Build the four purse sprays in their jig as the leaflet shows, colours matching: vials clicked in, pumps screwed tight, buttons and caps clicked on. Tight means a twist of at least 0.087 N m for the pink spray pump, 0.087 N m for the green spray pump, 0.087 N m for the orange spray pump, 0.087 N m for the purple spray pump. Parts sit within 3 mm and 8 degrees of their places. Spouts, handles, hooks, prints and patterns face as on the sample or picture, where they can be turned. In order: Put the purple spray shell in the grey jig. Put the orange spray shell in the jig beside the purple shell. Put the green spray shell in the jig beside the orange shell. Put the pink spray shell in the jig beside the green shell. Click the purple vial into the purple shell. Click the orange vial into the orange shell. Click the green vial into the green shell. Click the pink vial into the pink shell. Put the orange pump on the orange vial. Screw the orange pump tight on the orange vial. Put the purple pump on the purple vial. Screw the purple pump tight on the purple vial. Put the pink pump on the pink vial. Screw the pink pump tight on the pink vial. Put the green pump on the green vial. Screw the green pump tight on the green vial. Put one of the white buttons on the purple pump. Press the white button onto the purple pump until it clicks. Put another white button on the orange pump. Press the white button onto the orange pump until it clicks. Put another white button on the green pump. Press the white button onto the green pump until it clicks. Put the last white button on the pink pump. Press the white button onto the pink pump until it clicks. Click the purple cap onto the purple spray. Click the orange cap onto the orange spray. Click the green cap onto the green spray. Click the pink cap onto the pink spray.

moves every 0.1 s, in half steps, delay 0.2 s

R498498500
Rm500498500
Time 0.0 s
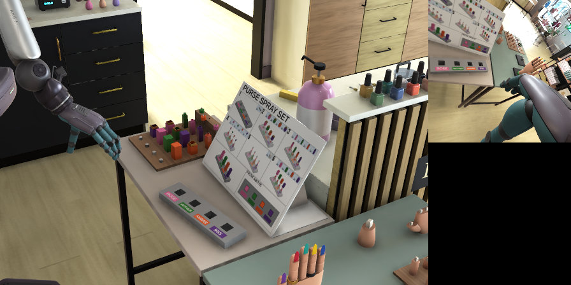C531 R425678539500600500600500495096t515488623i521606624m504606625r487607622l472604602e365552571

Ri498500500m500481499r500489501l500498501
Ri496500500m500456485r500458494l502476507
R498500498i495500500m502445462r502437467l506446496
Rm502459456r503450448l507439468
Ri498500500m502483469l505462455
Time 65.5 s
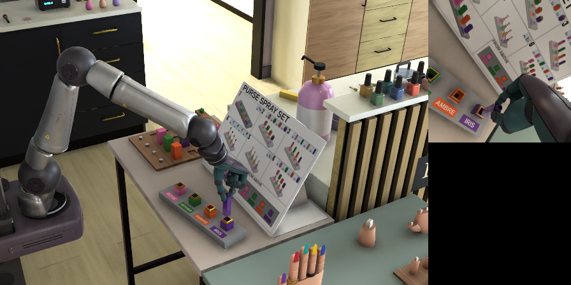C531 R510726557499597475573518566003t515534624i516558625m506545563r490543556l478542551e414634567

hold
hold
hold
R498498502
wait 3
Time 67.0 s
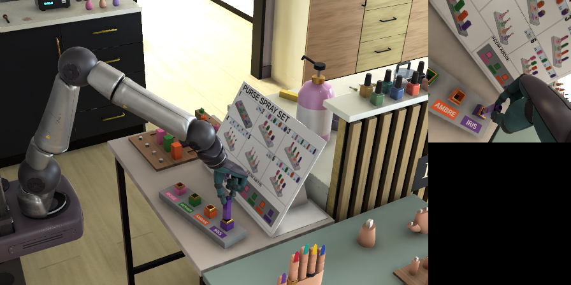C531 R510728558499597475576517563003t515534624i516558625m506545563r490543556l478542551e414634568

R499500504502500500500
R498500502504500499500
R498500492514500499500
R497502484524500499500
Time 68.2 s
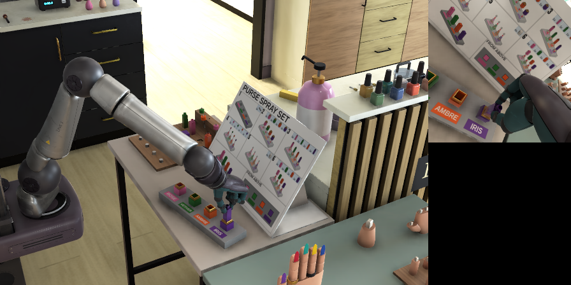C531 R510734555500600501576500565003t515534624i516558625m506545563r490543556l478542551e420637558

R496528499
R495526497
R495524497
R495526495
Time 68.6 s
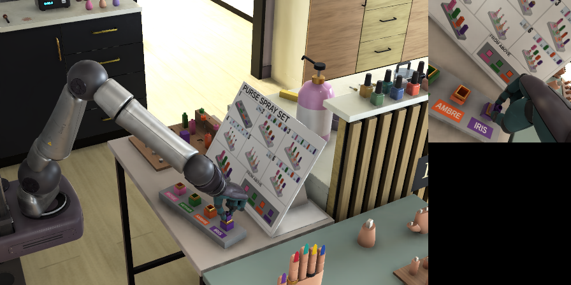C531 R510739554500600501576500565003t515534624i516558625m506545563r490543556l478542551e422639557

R495528495
R495530495t504535482i507465480
hold
hold
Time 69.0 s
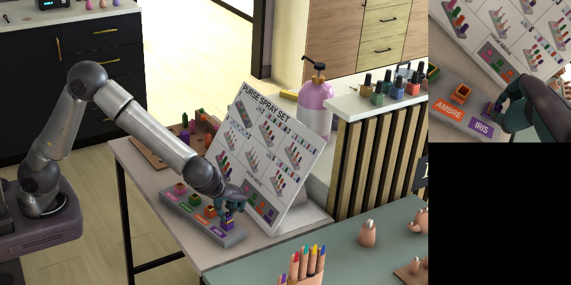C531 R510740554501600501576499565002t515534623i516559625m506545563r490543556l478542551e423639556

R495520497
R496510499
R498498500
R498488502
R498486502
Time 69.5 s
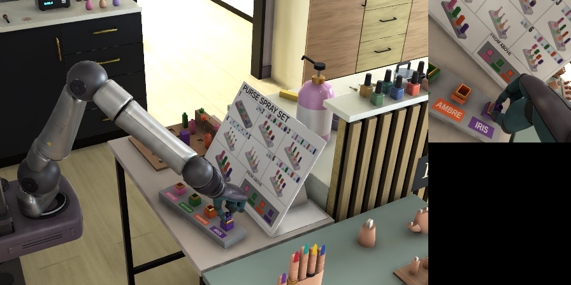C531 R510740554501600501576499565002t515535623i516559625m506545563r490543556l478542551e423639556

R498488500500500500500
hold
hold
hold
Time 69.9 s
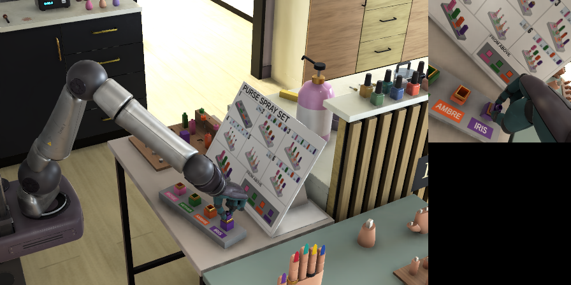C531 R510739554500600501576500565002t515534623i516559625m506545563r490543556l478542551e422638557

hold
R498502500
R498508500
hold
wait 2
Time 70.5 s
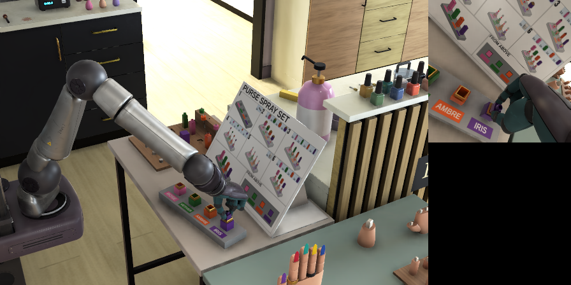C531 R510739554500600501576499565002t515534623i516559625m506545563r490543556l478542551e422638557

hold
Rt502519493i503481492
R498498500t501500500i500499500
R498496500t500498500i500502500
R498490498t500496500i500504500
R498476498t500493500i500508500m500500502r500499502l500499501
